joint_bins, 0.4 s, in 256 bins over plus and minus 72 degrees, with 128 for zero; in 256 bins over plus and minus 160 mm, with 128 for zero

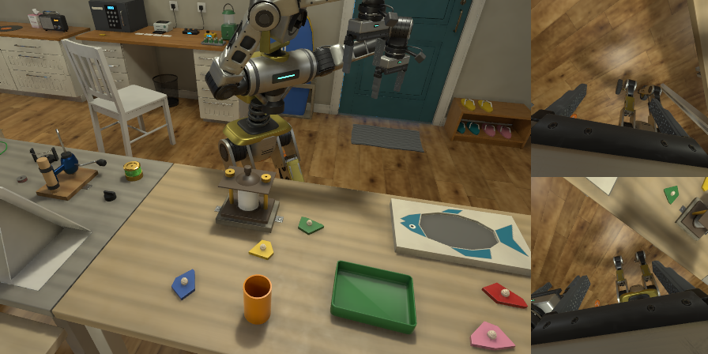R joints 148 -9 -123 52 -23 102 -130, 400 47 370, 0 0 -100, 0 -100 0, 110. L joints 127 66 -97 117 -64 106 -124, 336 273 225, 0 0 -100, 2 -100 0, 110. Torso joints 357. Base. Camera 1045 -711 659, -67 46 -58, 55 83 1

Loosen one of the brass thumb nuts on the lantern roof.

128 128 128 128 128 128 128 255 128 128 128 128 128 128 128 255 128 157 126 114
